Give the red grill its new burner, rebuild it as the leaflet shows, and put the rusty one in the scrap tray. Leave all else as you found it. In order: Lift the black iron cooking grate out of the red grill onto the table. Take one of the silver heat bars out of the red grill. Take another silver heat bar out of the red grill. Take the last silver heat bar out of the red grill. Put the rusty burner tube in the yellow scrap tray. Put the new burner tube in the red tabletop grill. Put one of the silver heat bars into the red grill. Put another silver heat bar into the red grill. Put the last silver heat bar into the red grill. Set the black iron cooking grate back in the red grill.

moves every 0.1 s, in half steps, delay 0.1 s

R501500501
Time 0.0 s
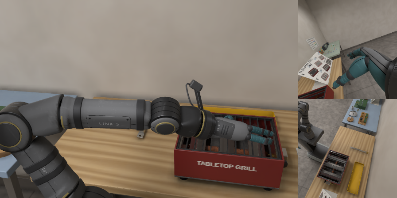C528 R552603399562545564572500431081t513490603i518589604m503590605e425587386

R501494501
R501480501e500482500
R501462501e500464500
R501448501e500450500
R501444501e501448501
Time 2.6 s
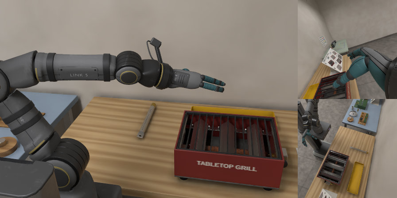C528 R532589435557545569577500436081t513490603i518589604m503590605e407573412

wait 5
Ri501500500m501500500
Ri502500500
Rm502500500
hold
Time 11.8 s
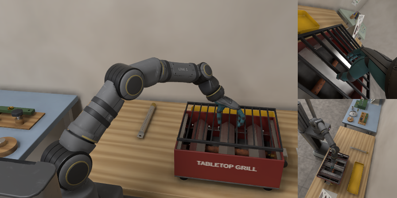C528 R564654485500600500597500476053t514508605i520574606m505574605e478589440

R496488498
Rt502539488i498480498m500479495
hold
hold
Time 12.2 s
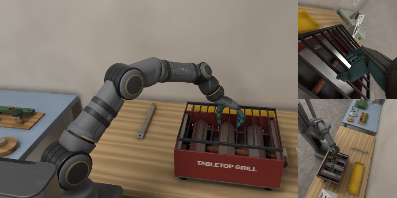C528 R563653485500600500597500476053t513508605i520574606m505574605e478588440

hold
R499482498
R497474500
R487472503500496500500
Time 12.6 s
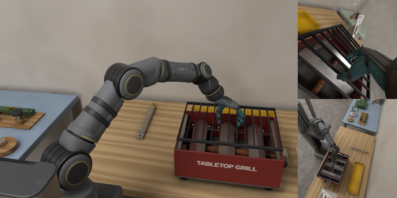C528 R563653485500600500597500476053t513508605i519574606m505574605e478588440

R471478509500490500500
R451484516500484500500
R433486524500478500500
R411490529500470500500e458454479
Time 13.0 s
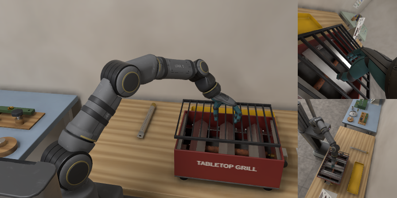C528 R558651488500600500598500482053t513508605i519574606m505574605e473583438

R395492538500464500500e452454475
R385492542500462500500e451456474
R379492544500460500500
R378492542500460500500
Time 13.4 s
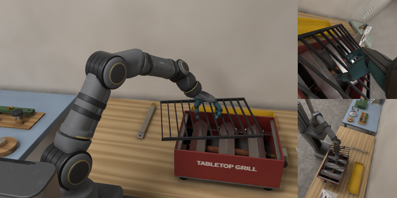C528 R539651495500600500600500505053t513508605i519574606m506574605e464575434

R378494542500458500500
R378494545498458501500
R379494544498458501500
R379492544498460501500
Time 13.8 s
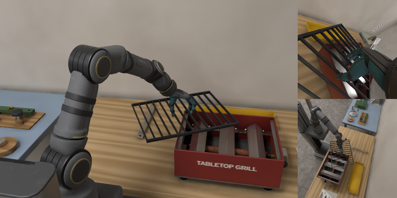C528 R517651503500600500595500531053t513508605i519574606m506574605e456571431

R379492544501460502500
R378492545501460502500
R379494544500458500500
R379494544500458500500
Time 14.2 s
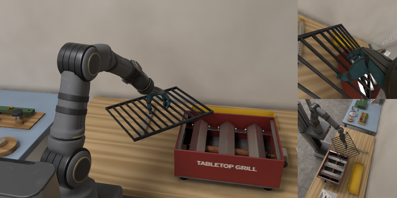C528 R495651512500600500584500554053t513508605i519574606m506574605e451569429

R381494543500458500500
R379492544501460502500
R379494544500460500500
R379496544500460500500
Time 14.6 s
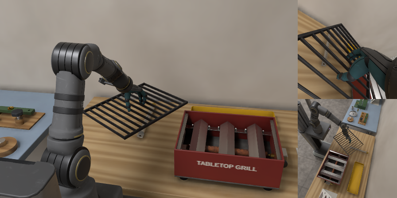C528 R473652520500600500567500574053t513508605i519574606m506574605e448569430

R382502544500458500500
R384514543501458502500e498516534
R388528542501460502500
R397548537501466502500
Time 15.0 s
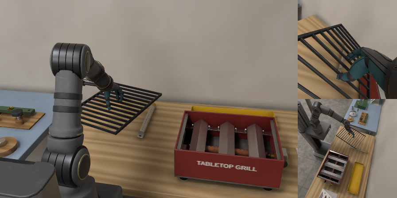C528 R451655529501600500546500589053t513508605i519574606m506574605e446572436

R408566532501468502500
R427588526500476500500
R446600520500480500500
R465606512500488500500
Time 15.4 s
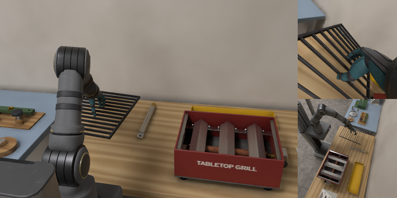C528 R435669535501600500528500596053t513508605i520574606m506574605e443579447

R481602506501492502500
R494590500
R500572497e462540533
R505550496e467532523
